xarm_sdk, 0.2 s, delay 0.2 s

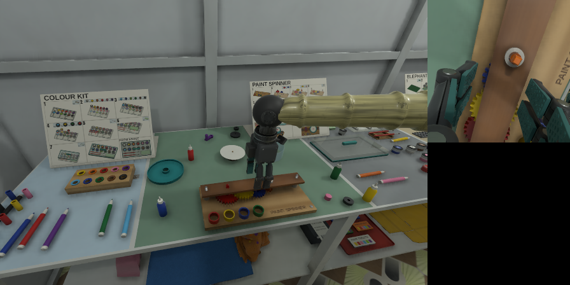R 550 -260 879, 0 0 -100, -100 6 0, 62. Base. Camera 137 -20 1305, 82 -18 -54, -21 -98 0
arm.set_servo_cartesian([550.4, -259.6, 878.6, 180.0, 0.1, -93.2])
arm.set_gripper_position(474)
base.move(0.0, 0.0, 0.0)

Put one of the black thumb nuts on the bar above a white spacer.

arm.set_servo_cartesian([634.0, -240.6, 892.3, 180.1, -1.1, -107.6])
arm.set_gripper_position(348)
base.move(0.1, 0.0, 0.0)
